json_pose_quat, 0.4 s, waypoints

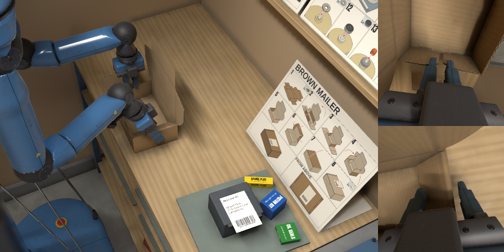R 453 -77 54, 44 -1 -90, -3 -100 0, 60. L 453 134 73, 1 0 -100, -100 3 -1, 19. Base. Camera 95 -1051 1255, 29 59 -75, 90 -43 1
{"right": {"position": [0.453, -0.077, 0.054], "rotation": [0.002, 0.974, -0.015, 0.224], "gripper": 0.060}, "left": {"position": [0.453, 0.134, 0.073], "rotation": [0.005, -0.696, 0.718, -0.004], "gripper": 0.019}, "base": [0.000, 0.000, 0.000]}

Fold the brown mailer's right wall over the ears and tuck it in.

{"right": {"position": [0.452, -0.088, 0.023], "rotation": [0.003, 0.983, -0.016, 0.181], "gripper": 0.042}, "left": {"position": [0.453, 0.134, 0.065], "rotation": [0.002, -0.697, 0.718, -0.001], "gripper": 0.020}}
